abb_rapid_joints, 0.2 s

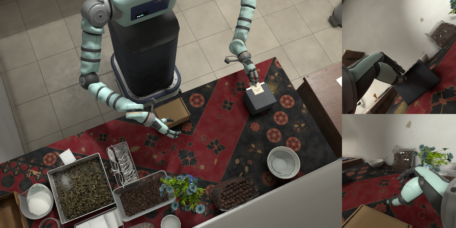R joints 45 35 -21 90 74 -51 53, 631 -97 864, 7 77 -64, 99 3 14, 55, tips 12 5 105, 18 74 105, 3 73 105. L joints 21 72 -43 108 -45 -53 141, 561 359 818, 81 -1 -59, -59 0 -81, 5, tips 13 -28 105, 18 -46 106, 4 -47 106. Torso joints 179. Base. Camera 1036 -356 2318, -30 17 -94, 41 91 4
T_ROB_R: MoveAbsJ [44.6,34.8,-20.7,90.4,74.3,-51.1,52.7], vmax, fine, tool0;
T_ROB_R: g_MoveTo 55.4;
T_ROB_R: Set_thumb [12.3,5.5,104.5];
T_ROB_R: Set_index [17.6,73.6,105.5];
T_ROB_R: Set_middle [3.5,73.4,104.9];
T_ROB_L: MoveAbsJ [21.3,71.7,-43.0,107.7,-45.1,-53.0,141.0], vmax, fine, tool0;
T_ROB_L: g_MoveTo 5.2;
T_ROB_L: Set_thumb [12.7,-28.3,105.0];
T_ROB_L: Set_index [17.7,-45.7,106.4];
T_ROB_L: Set_middle [3.7,-46.6,105.7];
Set_torso [178.5];
Set_base [0.0,0.0,0.0];

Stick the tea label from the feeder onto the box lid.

T_ROB_R: MoveAbsJ [44.6,34.7,-20.8,90.2,74.4,-51.1,52.6], vmax, fine, tool0;
T_ROB_R: Set_thumb [11.9,5.7,104.5];
T_ROB_R: Set_index [17.6,73.8,105.4];
T_ROB_R: Set_middle [3.4,73.5,104.9];
T_ROB_L: MoveAbsJ [21.3,71.8,-42.9,107.9,-44.8,-53.0,140.8], vmax, fine, tool0;
T_ROB_L: g_MoveTo 0.0;
T_ROB_L: Set_thumb [12.7,-33.5,104.7];
T_ROB_L: Set_index [17.7,-42.2,104.9];
T_ROB_L: Set_middle [3.2,-44.9,105.3];
Set_base [0.0,0.1,0.0];
